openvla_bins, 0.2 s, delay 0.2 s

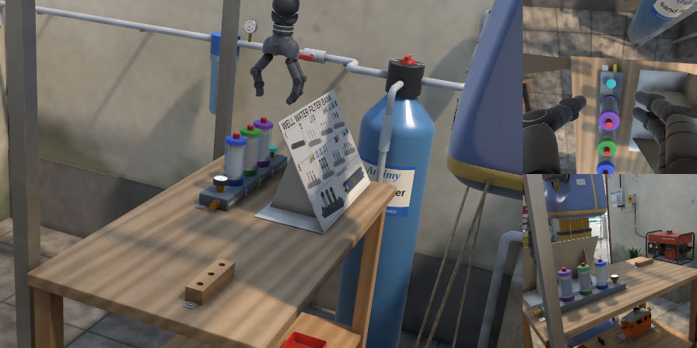R 43 -239 2265, -10 93 35, 91 23 -35, 79, tips 0 -51 176, 15 50 178, -15 50 178. Base. Camera 798, 8 -93 -35

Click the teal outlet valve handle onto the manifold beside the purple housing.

128 123 126 128 128 128 132 128 128 128 128 128 128 128 128 128 128 128 128
